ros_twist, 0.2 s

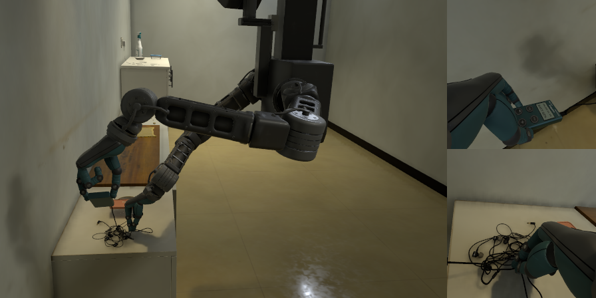R 551 69 35, 12 18 -98, 76 -64 -3, 0, tips 14 44 124, 24 46 124, 6 48 124, -10 43 56. L 585 533 355, -7 2 -100, -100 -1 7, 25, tips 15 -20 124, 14 -75 125, 6 -45 63, -10 -43 55. Base. Camera 452 1412 715, -15 -95 -28, -99 15 4

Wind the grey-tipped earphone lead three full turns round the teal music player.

right_twist: {linear: {x: 0.019, y: -0.034, z: 0.022}, angular: {x: 0.22, y: -0.22, z: 0.62}}
right_gripper: {position: 0.000}
right_thumb: {thumb_x: 0.000, thumb_y: 0.000, thumb_z: 0.000}
right_index: {index_x: 0.000, index_y: 0.000, index_z: 0.000}
right_middle: {middle_x: 0.000, middle_y: 0.000, middle_z: 0.000}
right_ring: {ring_x: 0.000, ring_y: 0.000, ring_z: 0.000}
left_twist: {linear: {x: 0.000, y: 0.000, z: 0.000}, angular: {x: 0.00, y: 0.00, z: 0.00}}
left_gripper: {position: 0.010}
left_thumb: {thumb_x: 0.000, thumb_y: 0.000, thumb_z: 0.000}
left_index: {index_x: 0.000, index_y: 0.000, index_z: 0.000}
left_middle: {middle_x: 0.000, middle_y: 0.000, middle_z: 0.000}
left_ring: {ring_x: 0.000, ring_y: 0.000, ring_z: 0.000}
cmd_vel: {linear: {x: 0.000, y: 0.000}, angular: {z: 0.00}}
